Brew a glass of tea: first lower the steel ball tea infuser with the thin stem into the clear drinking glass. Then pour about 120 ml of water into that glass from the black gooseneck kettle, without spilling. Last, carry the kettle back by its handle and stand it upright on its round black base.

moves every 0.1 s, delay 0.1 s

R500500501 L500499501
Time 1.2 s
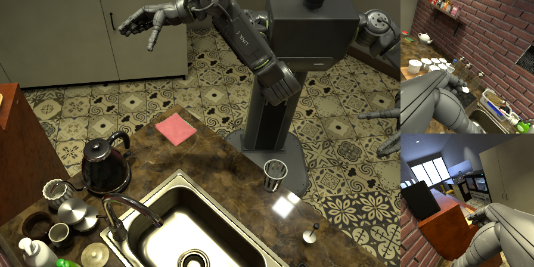C551 R459630424439548436427500569080t513490603i518589604m503590605r489590602l476588586e549668427 L598666383408535483481495598080t513510603i518411604m503411605r489410602l476412586e684698443

hold
Li501500500r500509501l500502501
Lm501500500r500536496l502520506
R499499502 Li502500500m502500500r502554473l505545497
Lr502544457l506552473
Lr502521462l504533460
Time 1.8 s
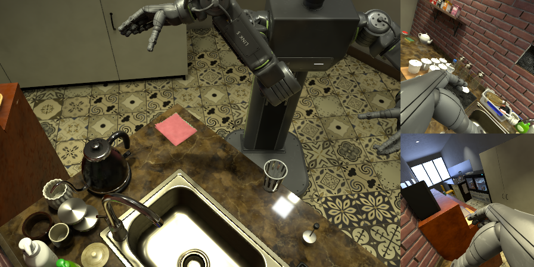C551 R459630424439548436427500569080t513490603i518589604m503590605r489590602l476588586e549668427 L598666383408535483481495598080t513510603i519411604m504411605r489446597l478434591e684698443

hold
Ll500500488
Lt500499500m500501500r500500498l500500496
L498501500499501498500r500500498
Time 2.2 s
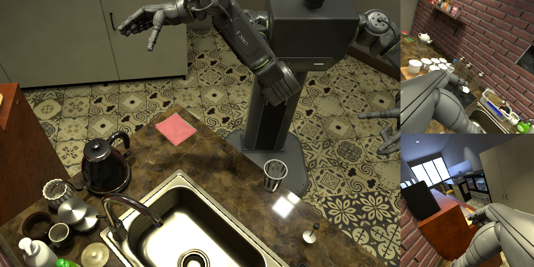C551 R459630424439548436427500569080t513490603i518589604m503590605r489590602l476588586e549668427 L598666383408535483481495598080t513511603i520411604m505411605r491467559l482468552e684698443

L497504498497503496500i500502501r500499497l500499498
L495508495495506492500t500499501m500502500r500500498
L494512493494508489500t500497501i500503501m500503500r500500499
R500500501 L493515491492510485500r500500499
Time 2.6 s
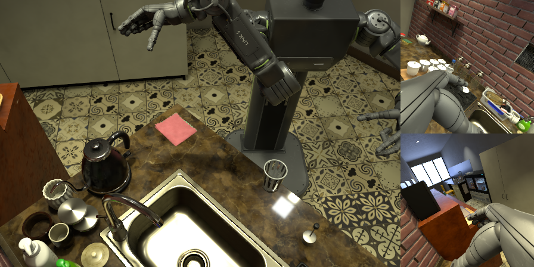C551 R459630424439548436427500569080t513490603i518589604m503590605r489590602l476588586e549668427 L597668382409538485483499599080t513510603i520412605m505412605r491467556l482467550e684698443

L492516489491512483500t500499500i500501500m500501500r500499499
L492517489490513482500m500501500
L491517488490513482500t500483503i500508502m500509501r500499499l501500499
L491517489489513482500t500498501i500503500m500503500r500500501l501500500
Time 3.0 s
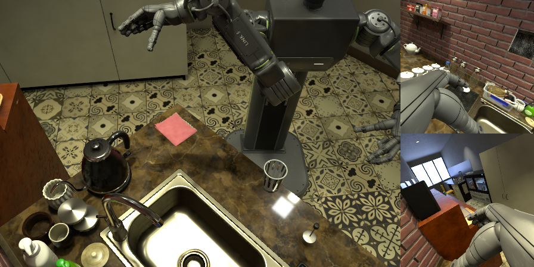C551 R459630424439548436427500569080t513490603i518589604m503590605r489590602l476588586e549668427 L595673379415553492496510599080t513508604i520415605m505414605r492466555l482467550e682697441

L491516489489513481500t500498500i500503500m500502500r500500501
L492516490489513481500t500503498i500500499m500500499
L492516490490513481500t500488501i500504501m500509499r500500499l500500499
L492516490490512481500t500501499i500501500m500502500l500501500
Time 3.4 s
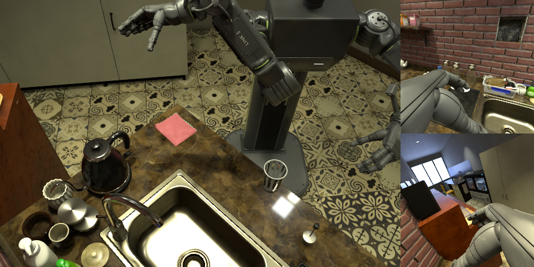C551 R459630424439548436427500569080t513490603i518589604m503590605r489590602l476588586e549668427 L592680374429570496516522596069t513501605i520419606m505419605r492466556l483467550e678694438

L491516490490513481500t500496500i500502500m500503500
L491515491489513481500t501481499i499510500m500509500r500500498l500500499
L491515491489513482500t500501499i500499499m500501500r500500501l500499500
L491515491489513482500t500504499i500499499m500501500r500500501
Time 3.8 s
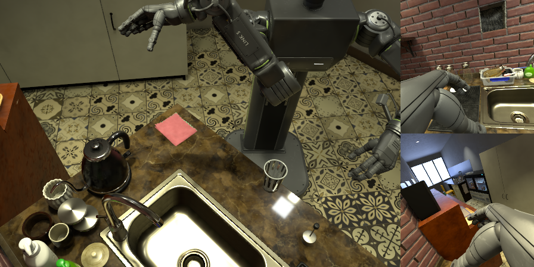C551 R459630424439548436427500569080t513490603i518589604m503590605r489590602l476588586e549668427 L590685371442581497533527591057t513494605i520424606m505425605r492466555l482468550e675692436

L491516491490513481500t499508499i501499499l500500501
L491516491490513481500
L491516491489513481500t500501500i500501500
L491516491489513482500t500499500i500501500m500501500
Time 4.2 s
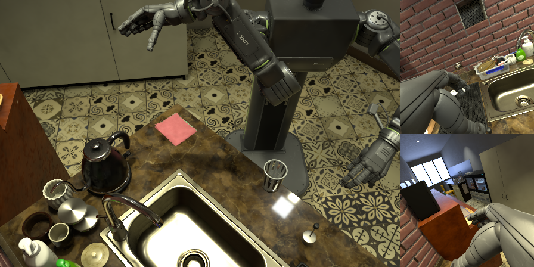C551 R459630424439548436427500569080t513490603i518589604m503590605r489590602l476588586e549668427 L588691368461592493553528580057t512496605i520425605m505426605r492466556l482467550e669690432

L491516492489513482500t501490500i500505500m500505500r500500499l500500499
L492517492490512481500t500498500i500503500m500503500r500500499l501500500
L491518492490512481500t501486499i499508500m500507499l500500499
L491518491490513481500t501475495i499515499m500514497r500500498l500500498
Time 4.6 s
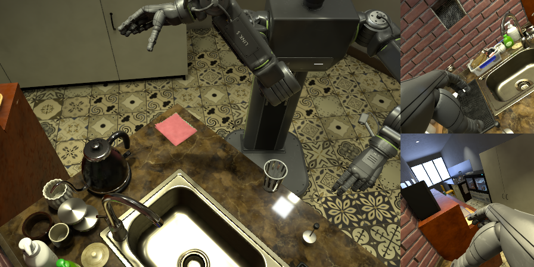C551 R459630424439548436427500569080t513490603i518589604m503590605r489590602l476588586e549668427 L586696365477596487568526569049t513490605i520428605m505429605r492466555l482467550e665688430

L490518491489513481500t500495500i500503500m500503500r500500501l500501500
L491519490489513481500t499508501m500498501r500500501l500500501
L491519490489513482500t499510502i501498501m500497502
L490524489490513482500t500506500i501500500e480496494
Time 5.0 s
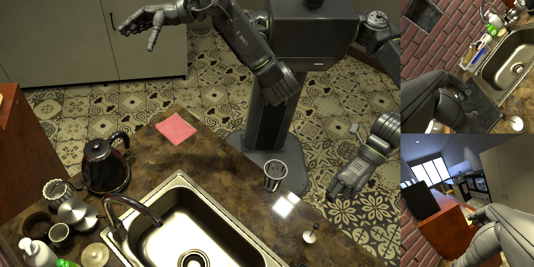C551 R459630424439548436427500569080t513490603i518589604m503590605r489590602l476588586e549668427 L583704360497597476583516554037t513484605i520434605m505434605r492466555l482467550e658686428

L489532489490512483500t500499500i500501500m500501500
L490540488492510486500t500499500i500501500m500502500
L491546489494507490500t500499500m500501500
L493543491t500496500i500502500m500502500
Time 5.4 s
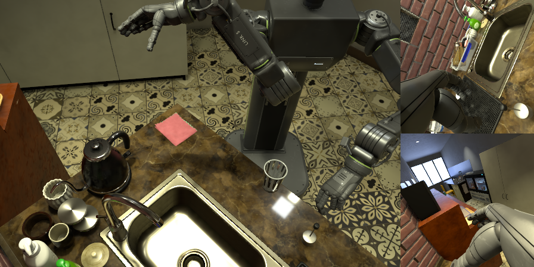C551 R459630424439548436427500569080t513490603i518589604m503590605r489590602l476588586e549668427 L580714356510594466591505542037t513485605i520435605m505436605r492466555l482467550e652688426

L495535493498502497500t500499500m500501500
L498523496
L499512499t500502500
Lt500501500
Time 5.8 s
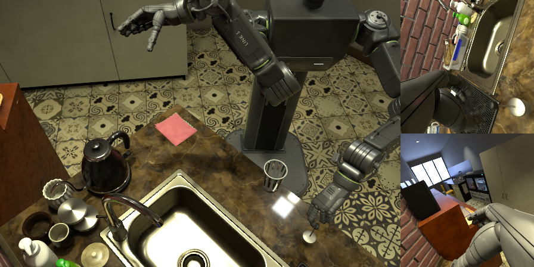C551 R459630424439548436427500569080t513490603i518589604m503590605r489590602l476588586e549668427 L578725353513592464592503539034t513484605i520437605m505437605r492466555l482467550e649692427

hold
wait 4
L501498502
hold
L501498502
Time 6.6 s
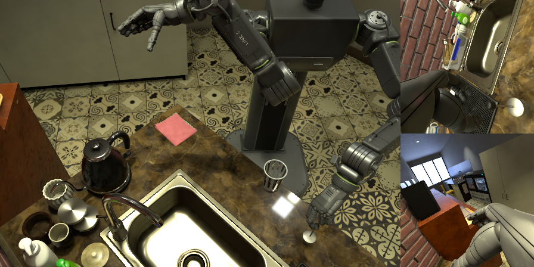C551 R459630424439548436427500569080t513490603i518589604m503590605r489590602l476588586e549668427 L578726353513592464592503539035t513484605i520437605m505437605r492466555l482467550e649692427

hold
hold
L500507503t500498500i500501500m500501500
L499516503t501492499i500504499m500504499r500500499l501500499
L499522503t500498500i500503500m500502500r500499500l501500500
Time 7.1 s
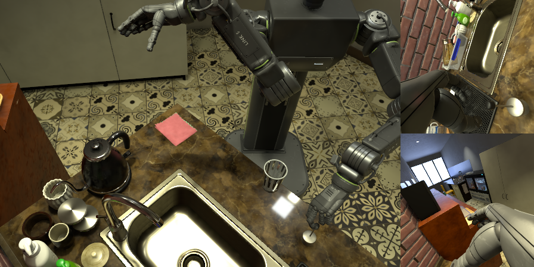C551 R459630424439548436427500569080t513490603i518589604m503590605r489590602l476588586e549668427 L578727354513592464592503539031t513482604i520438605m505438605r492466555l482467550e650693427

L499523503t501490498i499506499m500505499r500500499l500500499
L500521502t499501500i500501500m500501500r500500501l500500501
L500518502
L501512502
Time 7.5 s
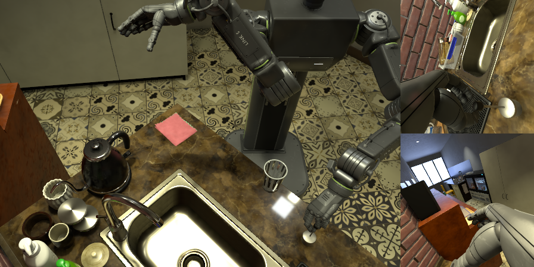C551 R459630424439548436427500569080t513490603i518589604m503590605r489590602l476588586e549668427 L578734354513592464592503539023t513478604i520442605m505441605r492466555l482467550e649696428

L500506502
hold
hold
hold
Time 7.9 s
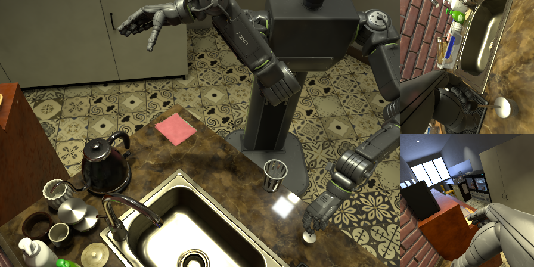C551 R459630424439548436427500569080t513490603i518589604m503590605r489590602l476588586e549668427 L578736354513592464592503539027t512480604i520441605m505441605r492466556l482467550e649698428

Lt500498500i500501500m500502500
Lt500496500i500504500m500504500
hold
Lt500496500i500504500m500504500
Lt500497500i500504500m500504500
Lt500497500i500504500m500504500
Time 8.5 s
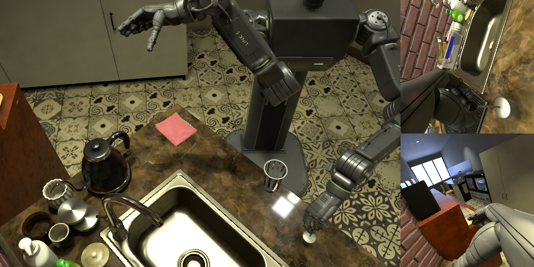C551 R459630424439548436427500569080t513490603i518589604m503590605r489590602l476588586e549668427 L578736354513592464592503539019t513477604i520445605m505445605r492466556l482467550e649698428

Lt500497500i500504500m500504500
Lt500497500i500504500m500504500
Lt500496500i500504500m500504500
Lt500501500i500499500m500504500
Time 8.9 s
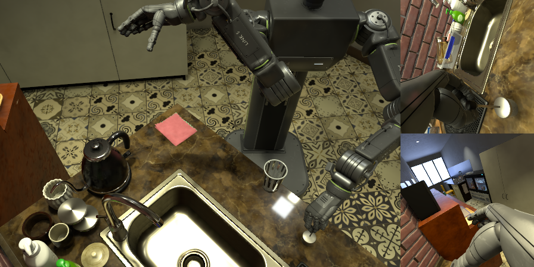C551 R459630424439548436427500569080t513490603i518589604m503590605r489590602l476588586e549668427 L578736354513592464592503539012t512474604i520449605m505450605r492466556l482467550e649698428

Lm500504500
Lt501496499i499503499m500500499r500500499l500500499
Lt501493498m500501499r500500498l500500498
Lt501494499r500500497
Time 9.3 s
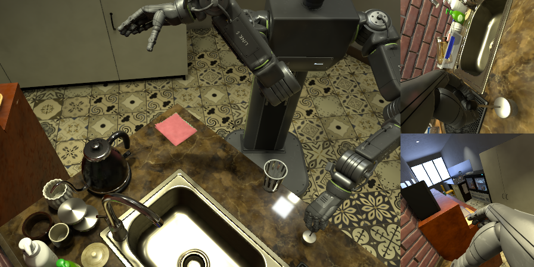C551 R459630424439548436427500569080t513490603i518589604m503590605r489590602l476588586e549668427 L578736354513592464592503539011t512475604i520448605m505453605r492466556l482467550e649698428

Lt500495499l501500498
Li499504499r500500498l501500498
Lr500499498
Lt501496499l500499499
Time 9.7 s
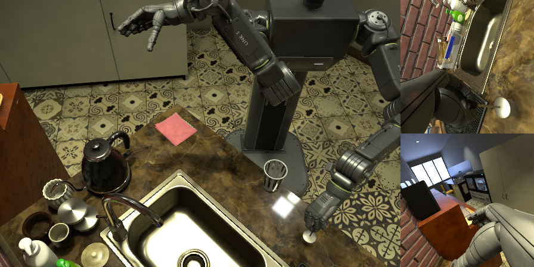C551 R459630424439548436427500569080t513490603i518589604m503590605r489590602l476588586e549668427 L578736354513592464592503539009t512473604i520449605m505453605r492466553l483467547e649698428

hold
L501494501
L501485501
L500471501e501484496
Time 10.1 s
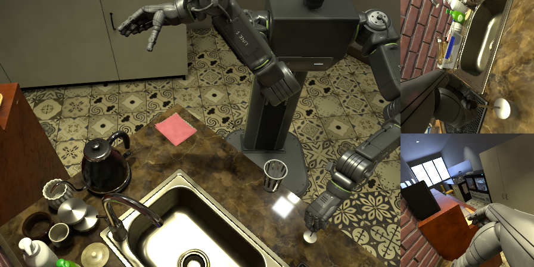C551 R459630424439548436427500569080t513490603i518589604m503590605r489590602l476588586e549668427 L578735354513592464592503539009t512473604i520449606m505453605r492465551l482466547e649697428

L500458501
L500448502
L499441504
L495441512500502500500
